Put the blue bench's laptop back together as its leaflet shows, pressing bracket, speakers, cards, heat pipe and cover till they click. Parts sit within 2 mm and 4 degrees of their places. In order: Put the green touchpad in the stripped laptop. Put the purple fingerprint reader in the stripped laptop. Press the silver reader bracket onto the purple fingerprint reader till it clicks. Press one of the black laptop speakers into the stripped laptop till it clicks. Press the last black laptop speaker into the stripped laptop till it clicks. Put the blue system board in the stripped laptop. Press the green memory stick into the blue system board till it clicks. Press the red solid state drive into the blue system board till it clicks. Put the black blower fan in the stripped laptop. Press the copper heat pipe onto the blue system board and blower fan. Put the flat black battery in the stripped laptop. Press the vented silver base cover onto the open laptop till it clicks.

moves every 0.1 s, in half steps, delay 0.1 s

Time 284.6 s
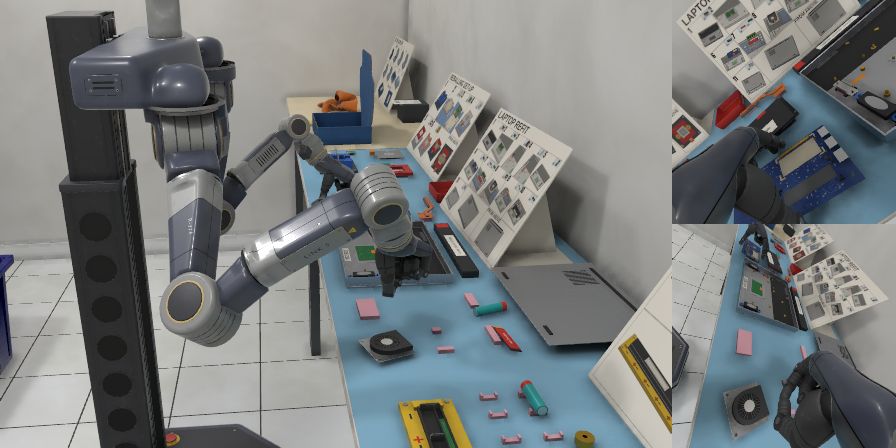C521 R524629499500600500542500591000t517541606i520550607m507545563r490543556l478542551e452618467 L504652670502600500400502497096t515509624i523397625m507397625r490459566l478461559e425644637

hold
L498500500
Lt500495500i500504500m500504500
Lt500494500i500505500
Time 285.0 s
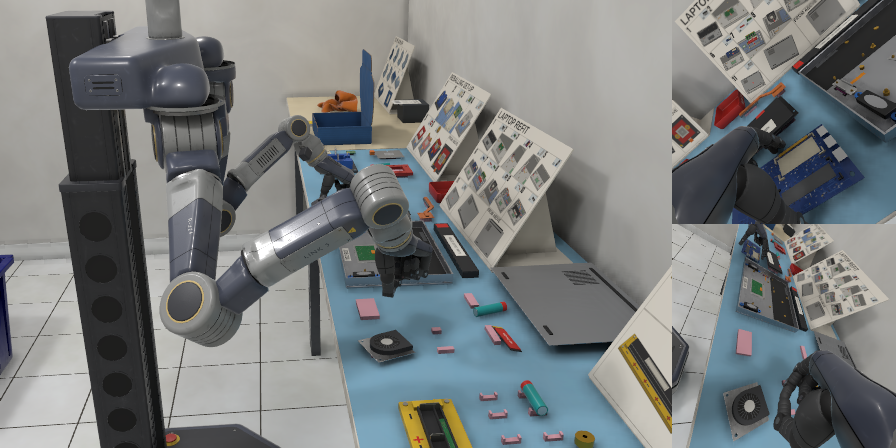C521 R524629499500600500542500591000t517541606i520550607m507545563r490543556l478542551e452618467 L504652670502600500400502497096t515509624i523397625m507397625r490459566l478461559e426644636

Lt500495500i500505500m500505500
Lt500495500i500505500m500505500
Lt500494500i500505500m500505500
Lt500499500i500505500m500505500
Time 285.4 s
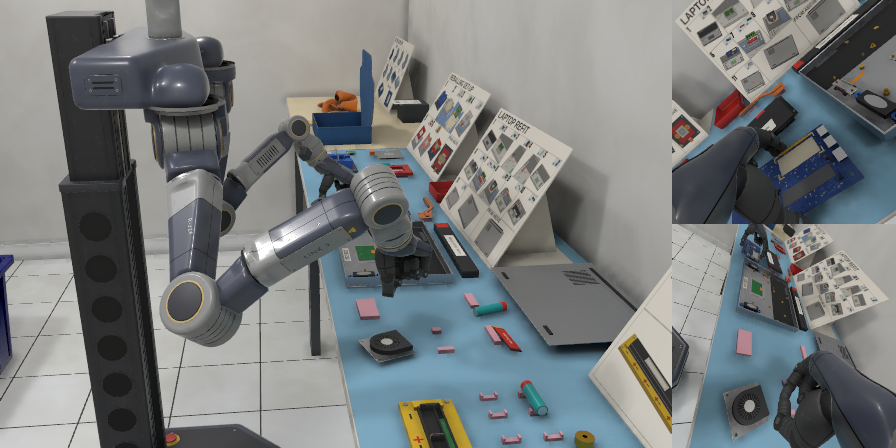C521 R524629499500600500542500591000t517541606i520550607m507545563r490543556l478542551e452618467 L504652670502600500400502497083t515502624i523404625m507404625r490459566l478461559e426644636

Lt500498500i500501500m500501500
Lt500492501i500502501m500502500r500500498l501500499
Lt500487501i500503501m500503500r500500497l501499497
Li500504501
Lt500490501i500506500m500505500r500500497l501500497
L498496500r500500497l500500498
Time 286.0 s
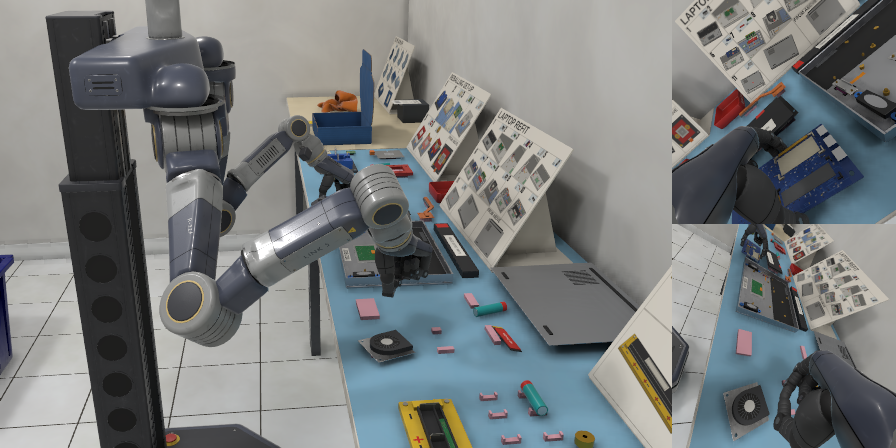C521 R524629499500600500542500591000t517541606i520550607m507545563r490543556l478542551e452618467 L504652670502600500400502497081t515500624i523405626m507404625r490459564l479460557e426644636

L498486500l500500498
L498472500r500500497l500500498
L500454500
L504440490r500500497l500499498
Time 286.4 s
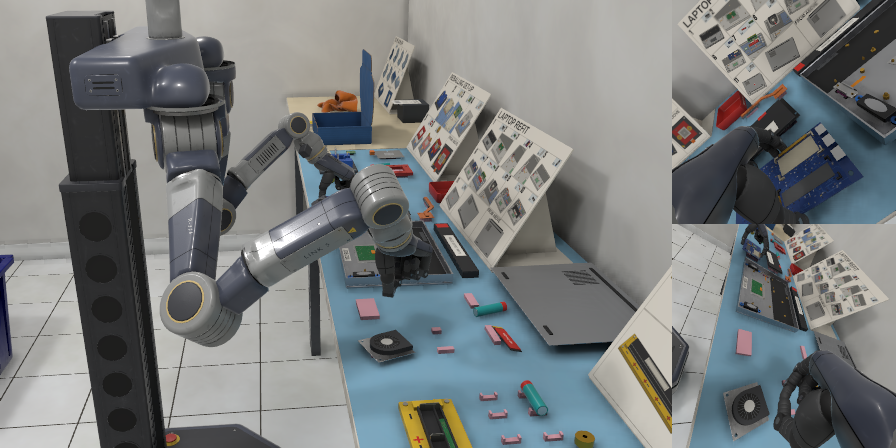C521 R524629499500600500542500591000t517541606i520550607m507545563r490543556l478542551e452618467 L504648670502600500400502497081t515501624i524405625m507405625r490460560l479460554e426643642

L520454459502500498500
L534478426502498496500e510498506
R498500500 L542492408502498494500t501489501r499499498l500499499e510502492
L545496406502500492500
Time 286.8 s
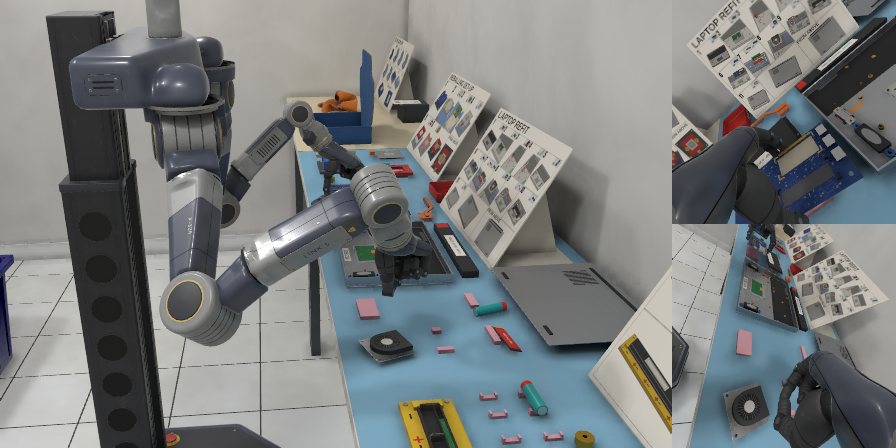C521 R524629499500600500542500591000t517541606i520550607m507545563r490543556l478542551e452618467 L510640658504600501400504496081t515501624i524405625m507405625r491460558l479459552e428642646

L545498406500500492500
L545500406500500494500t501490501r500498499l500499499
L545500406502500494500
L543500406502500494500
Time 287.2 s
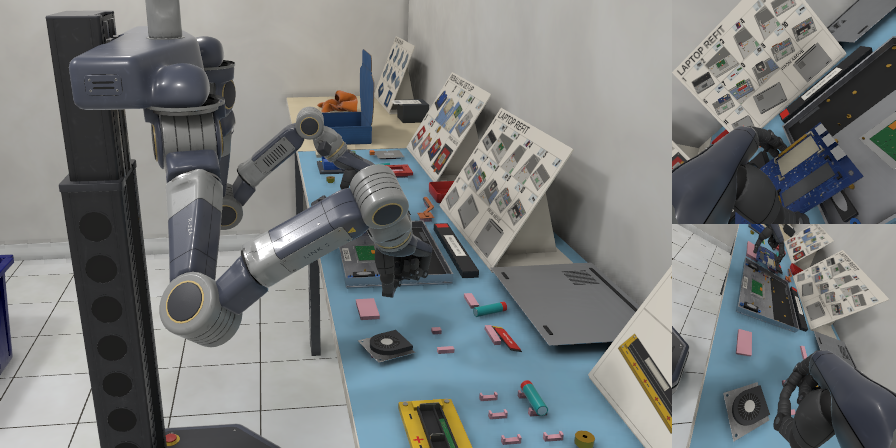C521 R524629499500600500542500591000t517541606i520550607m507545563r490543556l478542551e452618467 L521640637508600502400508497081t515501624i524405625m507405625r490458556l478458551e435642648

L543498406500498492500
L546498408500498492500e573480522
L546498408502500494500e583476516
L543500406502500494500e584474498
